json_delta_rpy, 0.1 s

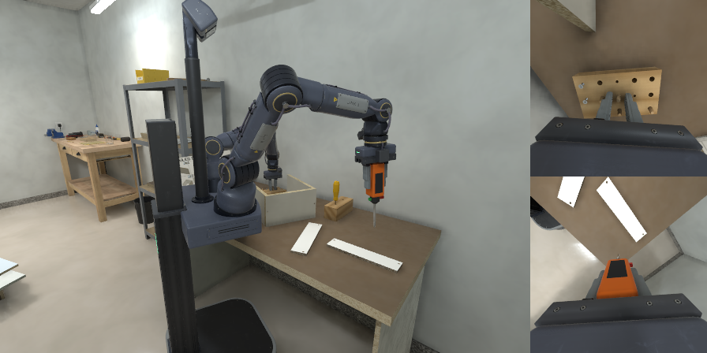R 422 -457 342, 7 -5 -100, 97 -22 8, 42. L 510 437 44, 0 0 -100, -100 5 0, 22. Base. Camera -227 -1040 597, 40 87 -27, 91 -42 -1

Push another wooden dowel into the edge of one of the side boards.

{"right": {"grip": 0.29}, "left": {"grip": 0.03}}
